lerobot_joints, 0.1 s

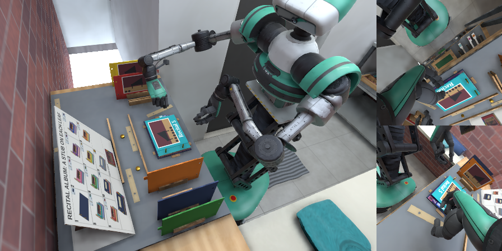R joints 50 42 -49 73 96 -87 -85, 480 -219 61, -3 0 -100, -24 97 1, 19, tips 17 24 107, 17 71 108, 6 43 75, -10 40 66, -22 39 60. L joints 57 19 -85 120 31 -101 -86, 369 -28 114, 89 0 -46, 46 5 89, 12, tips 15 -34 125, 23 -60 126, 6 -60 125, -10 -40 66, -21 -39 59. Torso joints 322. Base. Camera 749 591 868, -32 -59 -74, -92 37 11
{"right_j1.pos": 50.1, "right_j2.pos": 42.2, "right_j3.pos": -48.7, "right_j4.pos": 72.6, "right_j5.pos": 95.9, "right_j6.pos": -87.2, "right_j7.pos": -85.5, "right_grip.pos": 19, "right_thumb_x.pos": 17.1, "right_thumb_y.pos": 23.5, "right_thumb_z.pos": 106.8, "right_index_x.pos": 16.9, "right_index_y.pos": 70.6, "right_index_z.pos": 107.6, "right_middle_x.pos": 6.1, "right_middle_y.pos": 43.5, "right_middle_z.pos": 74.6, "right_ring_x.pos": -9.9, "right_ring_y.pos": 40.0, "right_ring_z.pos": 65.8, "right_little_x.pos": -21.5, "right_little_y.pos": 39.2, "right_little_z.pos": 59.5, "left_j1.pos": 57.0, "left_j2.pos": 19.0, "left_j3.pos": -84.8, "left_j4.pos": 120.5, "left_j5.pos": 30.7, "left_j6.pos": -100.6, "left_j7.pos": -86.4, "left_grip.pos": 12, "left_thumb_x.pos": 15.0, "left_thumb_y.pos": -33.6, "left_thumb_z.pos": 124.6, "left_index_x.pos": 23.2, "left_index_y.pos": -60.1, "left_index_z.pos": 125.7, "left_middle_x.pos": 6.4, "left_middle_y.pos": -60.5, "left_middle_z.pos": 125.2, "left_ring_x.pos": -9.7, "left_ring_y.pos": -39.9, "left_ring_z.pos": 65.8, "left_little_x.pos": -21.4, "left_little_y.pos": -39.4, "left_little_z.pos": 59.2, "t1.pos": 322.2, "forward.pos": 0.0, "left.pos": 0.0, "turn_left.pos": 0.0}

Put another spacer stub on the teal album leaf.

{"right_j1.pos": 49.5, "right_j2.pos": 42.3, "right_j3.pos": -48.8, "right_j4.pos": 72.2, "right_j5.pos": 95.4, "right_j6.pos": -86.9, "right_j7.pos": -88.3, "right_grip.pos": 19, "right_thumb_x.pos": 17.2, "right_thumb_y.pos": 23.7, "right_thumb_z.pos": 106.8, "right_index_x.pos": 16.8, "right_index_y.pos": 70.6, "right_index_z.pos": 107.2, "right_middle_x.pos": 6.1, "right_middle_y.pos": 43.5, "right_middle_z.pos": 74.9, "right_ring_x.pos": -9.9, "right_ring_y.pos": 40.0, "right_ring_z.pos": 65.7, "right_little_x.pos": -20.8, "right_little_y.pos": 39.0, "right_little_z.pos": 58.9, "left_j1.pos": 57.0, "left_j2.pos": 19.2, "left_j3.pos": -84.7, "left_j4.pos": 120.7, "left_j5.pos": 30.7, "left_j6.pos": -100.7, "left_j7.pos": -86.3, "left_grip.pos": 12, "left_thumb_x.pos": 15.2, "left_thumb_y.pos": -33.6, "left_thumb_z.pos": 124.6, "left_index_x.pos": 23.3, "left_index_y.pos": -60.1, "left_index_z.pos": 125.7, "left_middle_x.pos": 6.2, "left_middle_y.pos": -59.7, "left_middle_z.pos": 125.3, "left_ring_x.pos": -9.7, "left_ring_y.pos": -39.8, "left_ring_z.pos": 65.8, "left_little_x.pos": -21.2, "left_little_y.pos": -39.3, "left_little_z.pos": 58.4, "t1.pos": 322.2, "forward.pos": 0.0, "left.pos": 0.1, "turn_left.pos": 0.0}
